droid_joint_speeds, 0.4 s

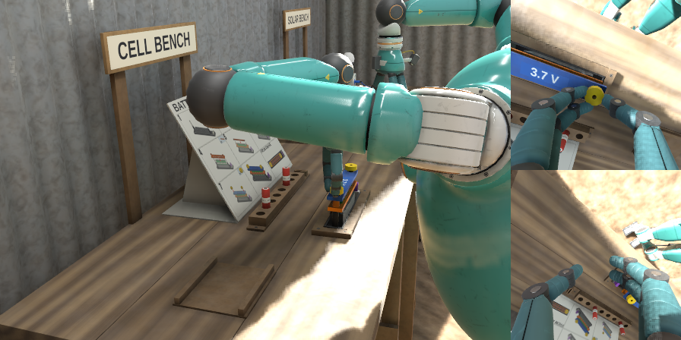R joints 131 103 -98 122 -68 91 76, 378 -342 1043, 0 0 -100, -85 53 0, 38, tips 0 -28 145, 12 27 146, -12 27 146. L joints 108 43 -72 122 -84 88 -133, 338 11 948, 0 -2 -100, -56 83 -2, 14, tips 0 16 144, 12 -19 147, -12 -11 144. Torso joints 437. Base. Camera -141 905 1322, 58 -76 -31, -80 -59 -4

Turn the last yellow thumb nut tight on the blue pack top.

[0.00, 0.00, 0.00, 0.00, 0.00, 0.00, 0.00, 0.70, 0.000, 0.000, 0.000, 0.000, 0.000, 0.000, 0.000, 0.000, 0.000, 0.00, 0.00, 0.00, 0.00, 0.00, 0.00, 0.00, 0.83, 0.000, 0.071, 0.031, 0.000, -0.076, 0.028, 0.000, -0.031, 0.009, 0.000, 0.000, 0.000, 0.000]
